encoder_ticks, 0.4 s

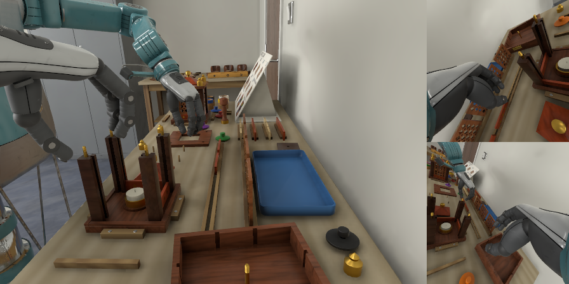R joints 62 77 -63 124 94 -36 2, 422 -206 1058, 2 36 -93, 74 62 26, 47, tips 15 16 124, 24 78 126, 6 78 126. L joints 89 52 -105 118 45 -45 51, 466 147 954, 5 -1 -100, -82 57 -5, 16, tips 15 -31 124, 24 -62 125, 7 -62 126. Torso joints 357. Base. Camera 590 -494 1153, -9 94 -34, 100 8 -5
2755,2929,1329,3463,3122,1633,2068,47,15,16,124,24,78,126,6,78,126,3059,2636,850,3394,2559,1539,2624,16,15,-31,124,24,-62,125,7,-62,126,357,0,0,2048

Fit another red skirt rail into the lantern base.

2756,2930,1330,3465,3122,1632,2069,47,15,16,124,24,79,126,6,78,126,2917,2579,902,3275,2331,1389,2951,16,15,-31,124,24,-62,125,7,-62,126,356,0,0,2048
